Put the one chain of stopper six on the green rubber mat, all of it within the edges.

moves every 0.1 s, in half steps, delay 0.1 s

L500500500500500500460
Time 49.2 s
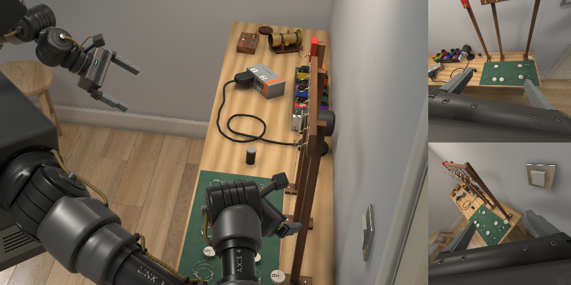C536 R539731522549554568569524431110e516707416 L457737636584553505484534407110e349724661

L516502492497498501460
L541504480495498502460
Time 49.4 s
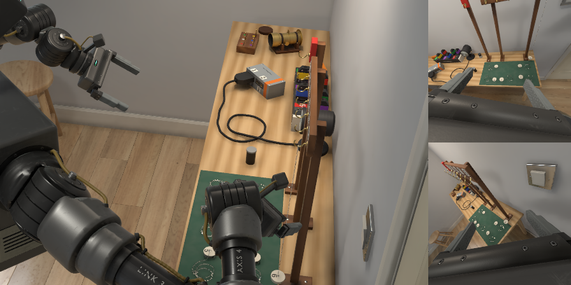C536 R539731522549554568569524431110e516707416 L457737636584553505484534407110e349724661

L571506462492496503460
L594508450490496504460e626496499
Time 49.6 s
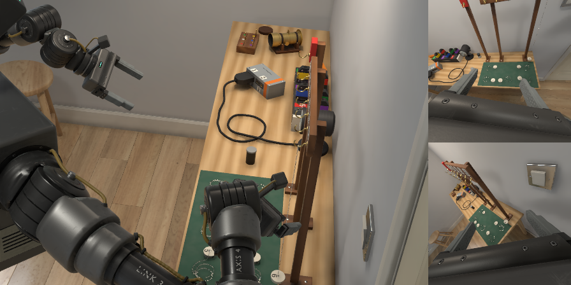C536 R538731522549554568569524431110e516707416 L461737634584554504484531406084e354725661

L605508437490496504460e639486494
L604506434490496503467e630472488
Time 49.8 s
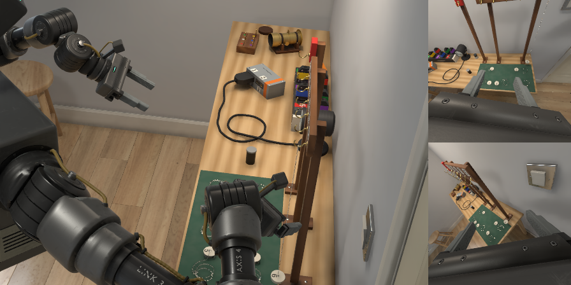C536 R539731522549554568569524431110e516707416 L471738629583555503485528405056e366725660

L601504431490496503500e631478475
L599502430490494503500e628482467
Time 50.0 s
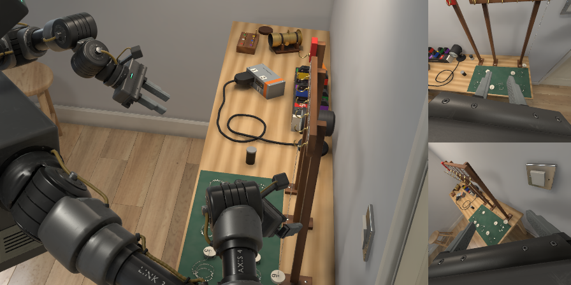C536 R539731522549554568569524431110e516707416 L481739622583556503486525404030e379723659

L598502428490494504500e626474460
L599502426490496503500e613474455
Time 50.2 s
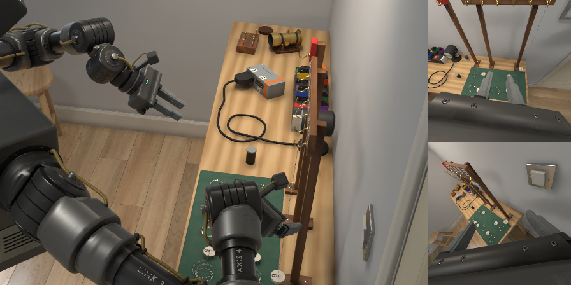C536 R539731522549554568569524431110e516707416 L491739615582557502488521403030e391721657

L599502426490496503500
L598502423490496503500
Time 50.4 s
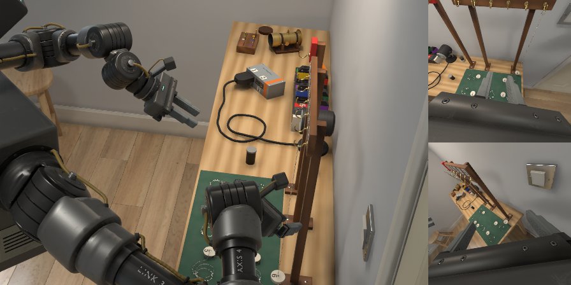C536 R539731522549554568569524431110e516707416 L500739608581558502489518402030e402719652

L596500422490496504500
L598500423490496503500
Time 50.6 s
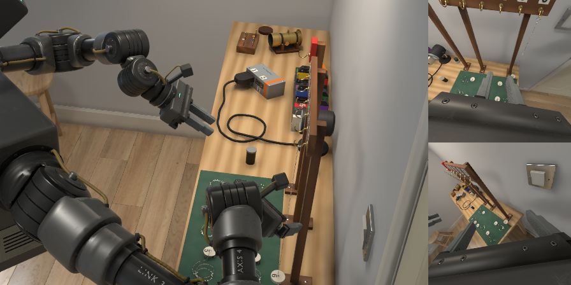C536 R539731522549554568569524431110e516707416 L510740601580559501490515402030e412718647

L597502425490494503500
L597504425490494503500
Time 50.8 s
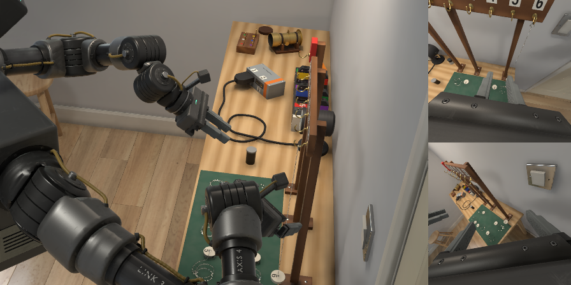C536 R539731522549554568569524431110e516707416 L519740594580561500491511401030e421717640

L600504428490496503500
L601506431488496502500
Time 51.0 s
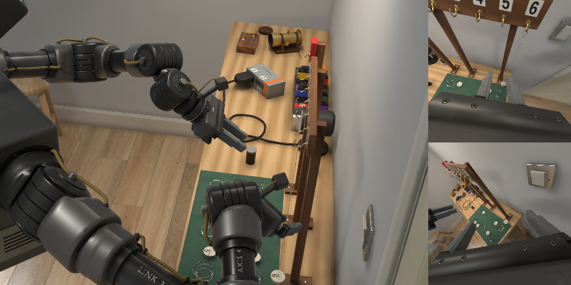C536 R539731522549554568569524431110e516707416 L529740587579562500493508401030e429716632

L599510443488496502500
L593512456488494502500
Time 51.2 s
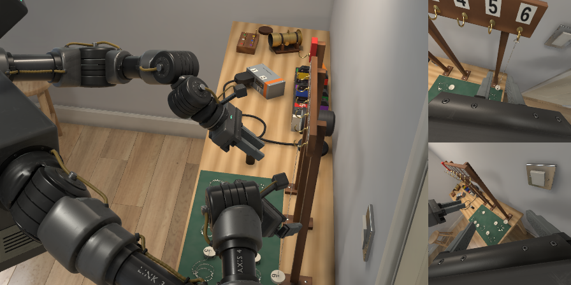C536 R539731522549554568569524431110e516707416 L538741580578562498494504400030e436714624

L581514475493496501500
L567516490
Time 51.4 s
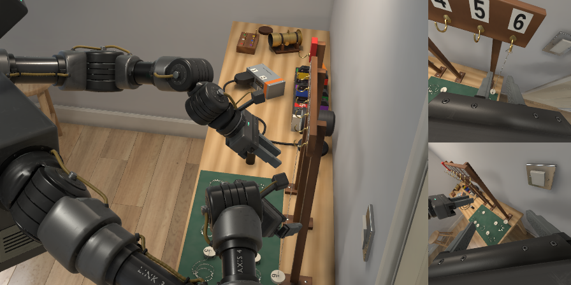C536 R539731522549554568569524431110e516707416 L547742576577563498496501400030e441712616

L550512499
L534510501
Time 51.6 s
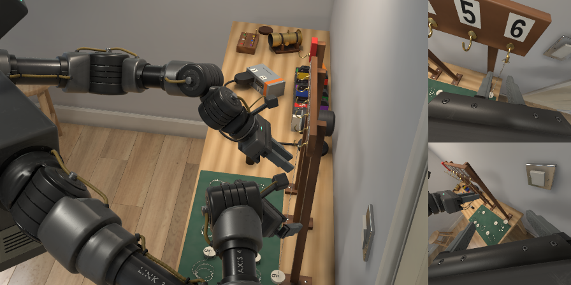C536 R539731522549554568569524431110e516707416 L554744575577564497496501400030e445710610

L521506502
hold
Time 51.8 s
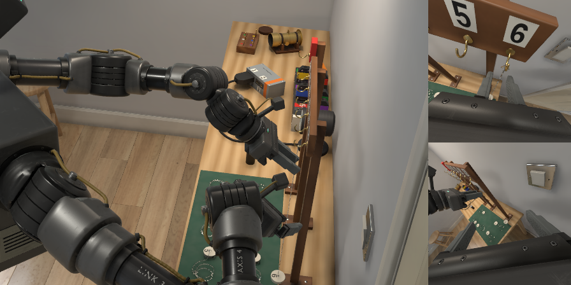C536 R539731522549554568569524431110e516707416 L556745575577563497496501400030e447709607

hold
hold
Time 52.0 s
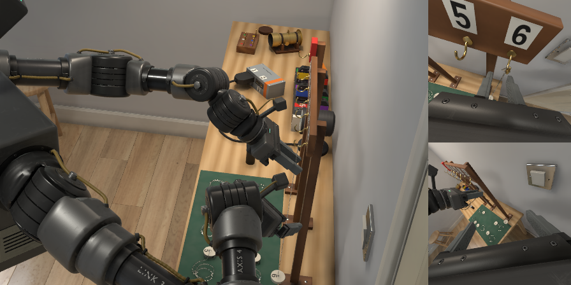C536 R539731522549554568569524431110e516707416 L557745575577563497496501400030e447708606

L499500502500500500470
hold
hold
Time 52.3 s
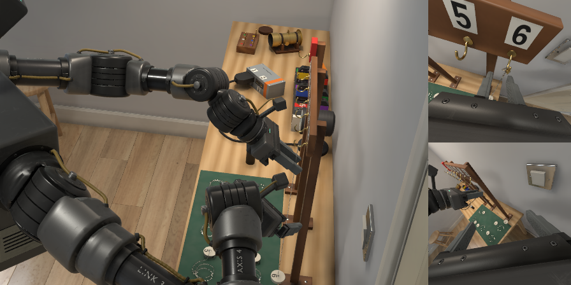C536 R539731522549554568569524431110e516707416 L557745575577563497496501400029e447708606

hold
hold
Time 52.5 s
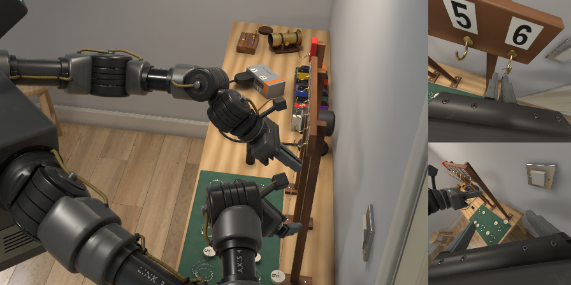C536 R539731522549554568569524431110e516707416 L557745575577563497496501400003e447708606

hold
hold
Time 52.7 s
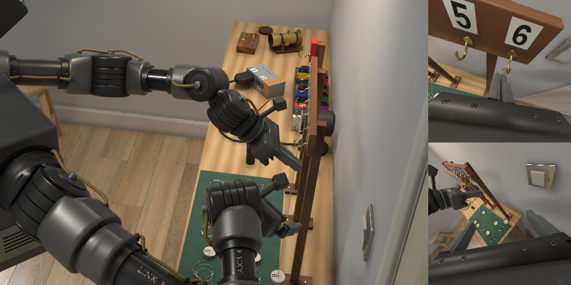C536 R539731522549554568569524431110e516707416 L557745575577563497496501400002e447708606

hold
hold
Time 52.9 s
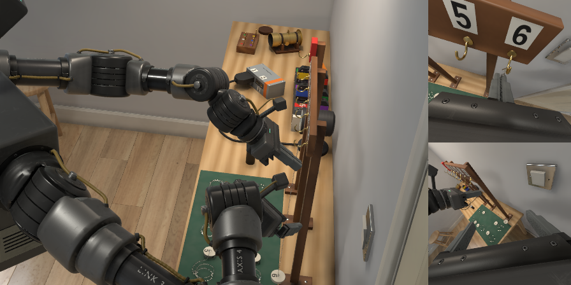C536 R539731522549554568569524431110e516707416 L557745575577563497496501400002e447708606

L496496500
L490494503
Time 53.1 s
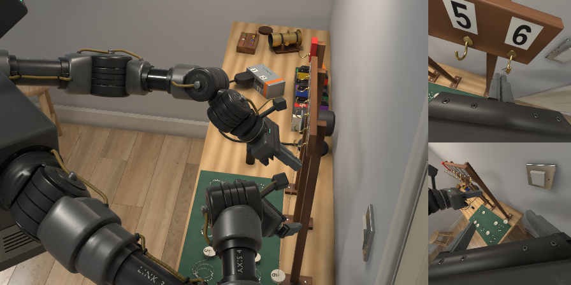C536 R539731522549554568569524431110e516707416 L557745575577563497496501400002e447708606

L483492504
L479490504
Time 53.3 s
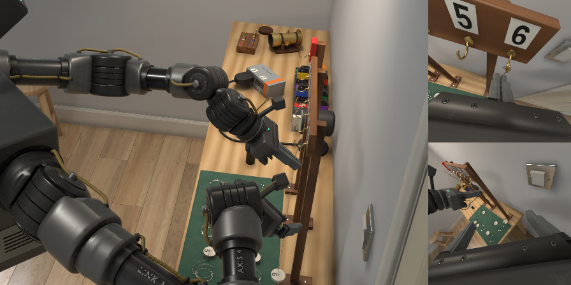C536 R539731522549554568569524431110e516707416 L556744575577563497496501400002e447708606

L477488504
L475486503
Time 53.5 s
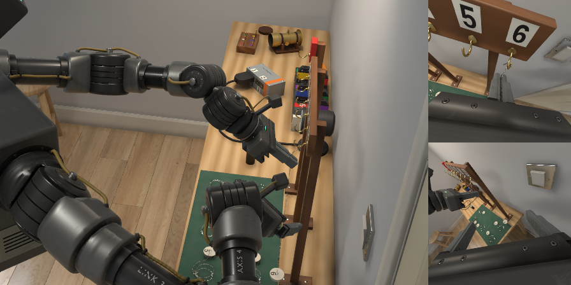C536 R539731522549554568569524431110e516707416 L554743576578563497496501400002e446709608

L478482502
L478476502
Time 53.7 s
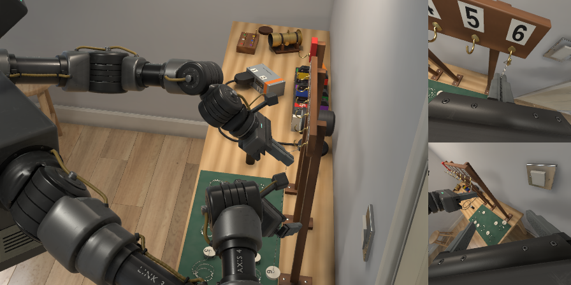C536 R539731522549554568569524431110e516707416 L552742576578563498496501400002e445709610

L478468500
L480460503
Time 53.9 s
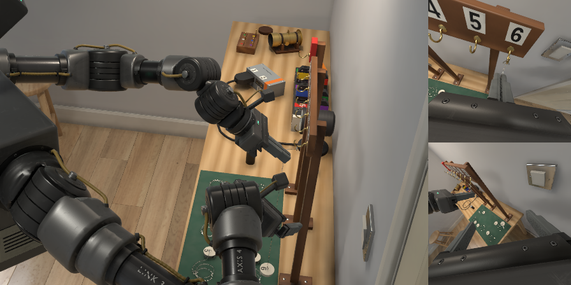C536 R539731522549554568569524431110e516707416 L550740576578563497496501400002e444709612

L487450501
L496442500
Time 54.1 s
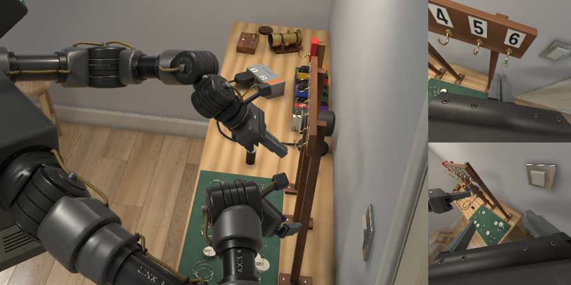C536 R539731522549554568569524431110e516707416 L548736576578563497496501400002e444708613

L506442496
L514446497e514464482
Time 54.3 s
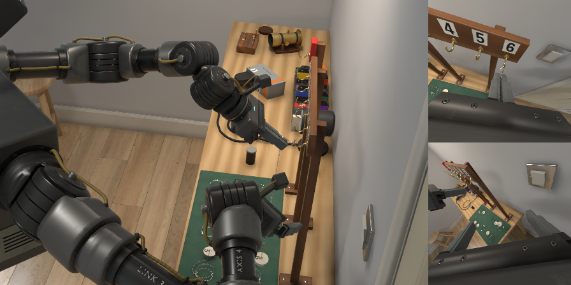C536 R539731522549554568569524431110e516707416 L548730576578563497496501400002e444704614

L518452499
L515456500
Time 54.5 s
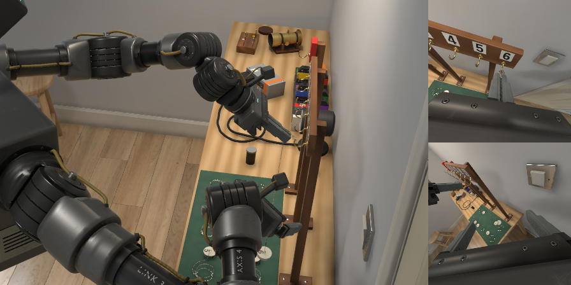C536 R539731522549554568569524431110e516707416 L549725576577563497496501400002e446701612

L509460499
L503466499
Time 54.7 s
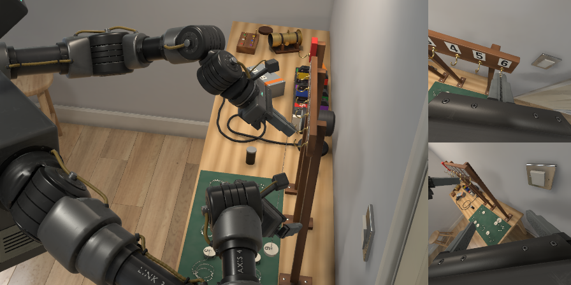C536 R539731522549554568569524431110e516707416 L551721576577563497496501400002e447697610

L498476499
hold
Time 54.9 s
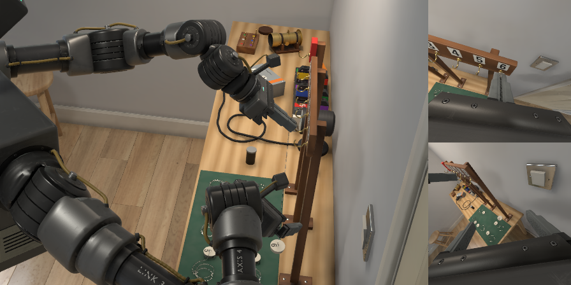C536 R539731522549554568569524431110e516707416 L551718576577563497496501400002e447695609

hold
hold
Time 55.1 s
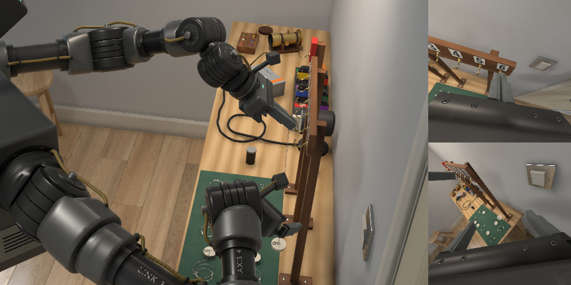C536 R539731522549554568569524431110e516707416 L551717576577563497496501400002e447694609

hold
hold
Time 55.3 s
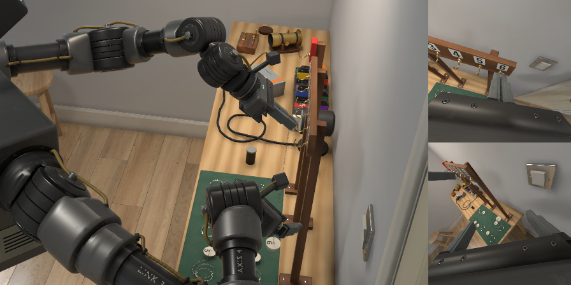C536 R539731522549554568569524431110e516707416 L551717576577563497496501400002e447694609

hold
hold
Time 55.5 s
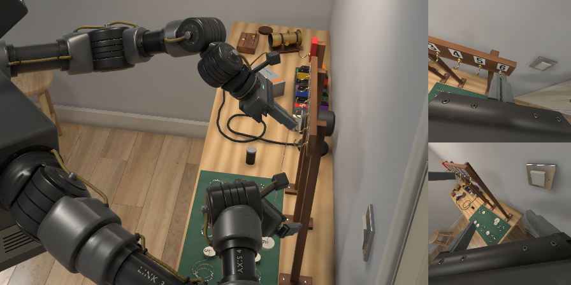C536 R539731522549554568569524431110e516707416 L551717576577563497496501400002e447694609

hold
hold
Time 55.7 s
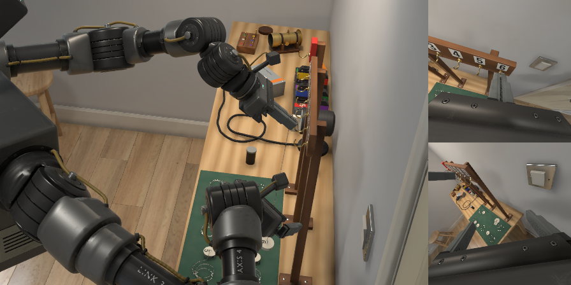C536 R539731522549554568569524431110e516707416 L551717576577563497496501400002e447694609

hold
hold
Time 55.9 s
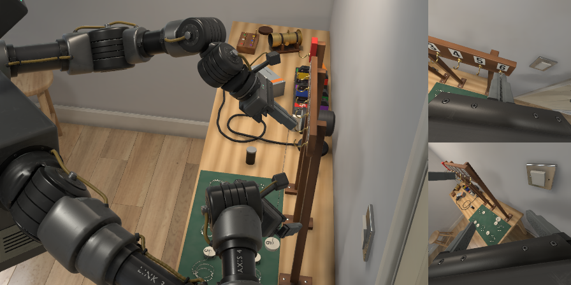C536 R539731522549554568569524431110e516707416 L551717576577563497496501400002e447694609

hold
hold
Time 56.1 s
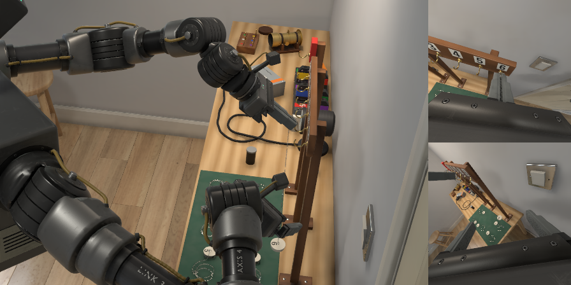C536 R539731522549554568569524431110e516707416 L551717576577563497496501400002e447694609

hold
hold
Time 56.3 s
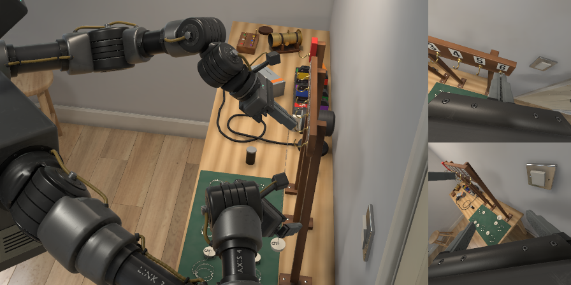C536 R539731522549554568569524431110e516707416 L551717576577563497496501400002e447694609

hold
L495500502
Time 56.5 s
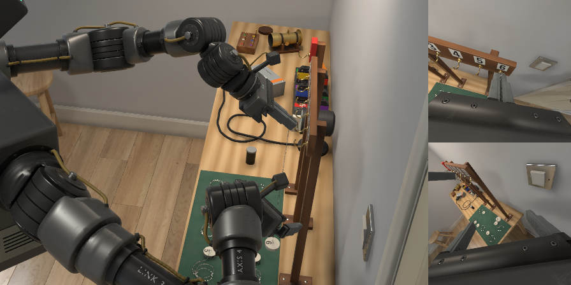C536 R539731522549554568569524431110e516707416 L551717576577563497496501400002e447694609

L488500504
L481506516
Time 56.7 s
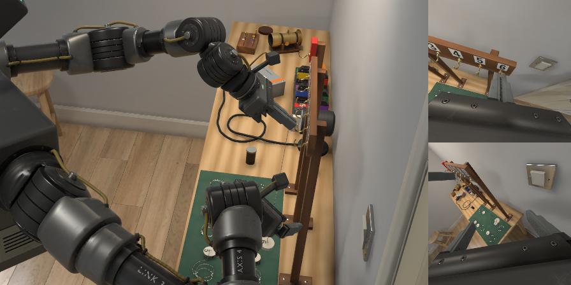C536 R539731522549554568569524431110e516707416 L550717576577563497496501400002e447694609

L478512534
L477526557499494502500
